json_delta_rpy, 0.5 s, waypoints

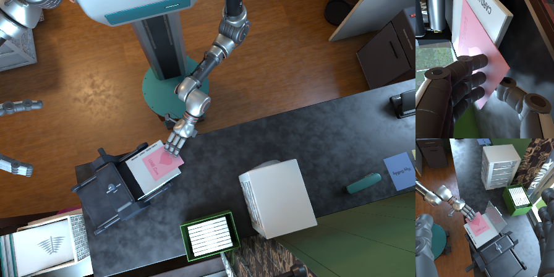R 489 -306 608, 25 80 -55, 97 -21 14, 126, tips 0 -75 145, 23 74 147, 0 74 147, -23 74 147. L 504 -66 57, 60 -65 -46, -31 34 -89, 2, tips 0 13 146, 23 -6 147, 0 -6 146, -23 -6 147. Camera 700 34 1185, -18 5 -98, 26 97 0

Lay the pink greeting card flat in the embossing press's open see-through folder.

{"right": {"position": {"x": -0.1, "y": -0.1, "z": -0.5}}, "left": {"position": {"x": -0.2, "y": 0.2, "z": -7.2}, "rotation": {"roll": -0.1, "pitch": 0.1, "yaw": 0.0}, "grip": 0.18, "thumb": {"thumb_x": 0.0, "thumb_y": 8.8, "thumb_z": -1.1}, "index": {"index_x": 0.0, "index_y": -14.5, "index_z": -1.0}, "middle": {"middle_x": 0.0, "middle_y": -14.7, "middle_z": -0.1}, "ring": {"ring_x": 0.0, "ring_y": -13.2, "ring_z": 0.0}}}
